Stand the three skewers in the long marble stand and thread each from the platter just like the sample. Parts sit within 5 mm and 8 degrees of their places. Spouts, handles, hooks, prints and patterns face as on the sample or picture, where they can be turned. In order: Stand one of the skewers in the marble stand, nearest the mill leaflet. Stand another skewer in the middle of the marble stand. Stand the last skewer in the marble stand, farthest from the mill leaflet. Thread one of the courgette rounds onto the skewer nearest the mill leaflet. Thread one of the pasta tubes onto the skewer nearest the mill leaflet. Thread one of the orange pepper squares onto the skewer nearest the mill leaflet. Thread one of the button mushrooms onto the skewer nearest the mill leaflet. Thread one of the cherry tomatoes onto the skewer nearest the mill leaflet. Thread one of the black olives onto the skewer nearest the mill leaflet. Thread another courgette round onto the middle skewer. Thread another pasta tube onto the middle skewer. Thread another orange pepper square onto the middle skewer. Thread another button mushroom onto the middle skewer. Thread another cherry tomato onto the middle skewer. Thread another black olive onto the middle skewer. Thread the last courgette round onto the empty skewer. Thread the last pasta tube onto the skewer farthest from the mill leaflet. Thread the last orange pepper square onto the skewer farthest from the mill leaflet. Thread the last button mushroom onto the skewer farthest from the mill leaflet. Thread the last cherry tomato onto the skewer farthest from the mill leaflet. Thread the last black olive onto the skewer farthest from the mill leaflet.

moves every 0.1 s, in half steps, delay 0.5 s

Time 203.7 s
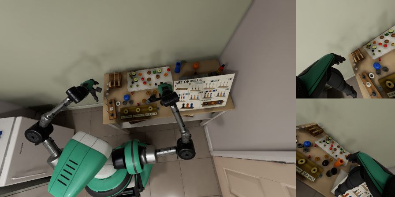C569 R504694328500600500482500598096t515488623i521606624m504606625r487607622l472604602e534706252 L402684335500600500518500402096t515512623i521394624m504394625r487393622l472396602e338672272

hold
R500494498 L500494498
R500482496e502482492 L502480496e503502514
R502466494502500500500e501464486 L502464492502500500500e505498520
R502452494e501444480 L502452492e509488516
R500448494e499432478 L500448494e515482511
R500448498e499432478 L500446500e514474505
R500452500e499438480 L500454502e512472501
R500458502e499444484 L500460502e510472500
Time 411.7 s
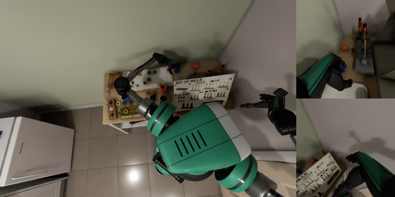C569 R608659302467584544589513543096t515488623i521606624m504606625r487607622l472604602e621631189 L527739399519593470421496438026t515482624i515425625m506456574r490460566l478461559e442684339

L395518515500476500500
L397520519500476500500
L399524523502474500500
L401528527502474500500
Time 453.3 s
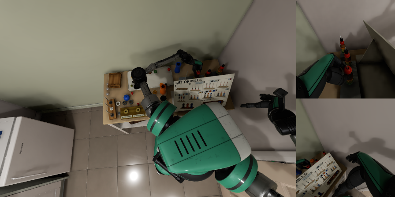C569 R608659302467584544589513543096t515488623i521606624m504606625r487607622l472604602e621631189 L573732388517589459408500461000t515464624i516445626m506456574r490460566l479461560e468688359

hold
Li500499500
hold
hold
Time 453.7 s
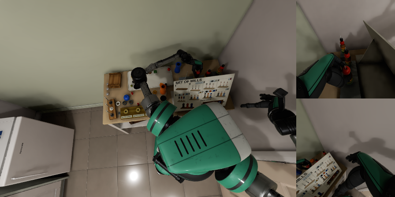C569 R608659302467584544589513543096t515488623i521606624m504606625r487607622l472604602e621631189 L573732388517589459408500461013t515473624i515434625m506456574r490460566l479461560e468688359

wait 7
L500492500
L500482500
L500472500
L500466500
L498464500
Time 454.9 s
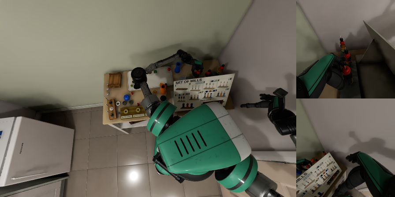C569 R608659302467584544589513543096t515488623i521606624m504606625r487607622l472604602e621631189 L573732388517589459408500461020t514478624i515429626m506456574r490460566l479461560e468688359

L498464500
L500470500
L500476498
hold
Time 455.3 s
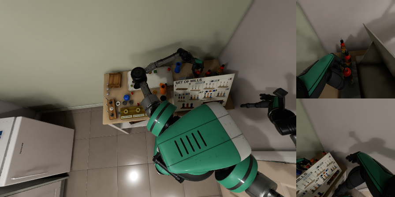C569 R608659302467584544589513543096t515488623i521606624m504606625r487607622l472604602e621631189 L573728388517589459408500461020t514478624i515429626m506456574r490460566l479461560e468688359

L500496500
hold
hold
Lt501497500i500503500
